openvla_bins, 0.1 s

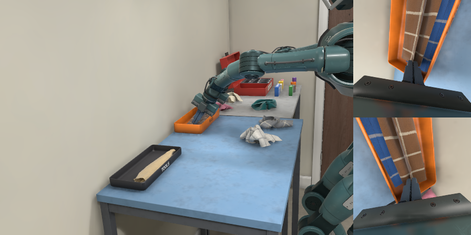R 161 -41 1740, -42 79 44, -82 -54 19, 2. L 85 18 1542, -44 78 44, 80 56 -19, 2. Base. Camera 499, -7 -96 -28

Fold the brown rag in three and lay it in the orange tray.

128 128 128 128 128 128 39 129 129 127 129 128 129 39 128 128 128
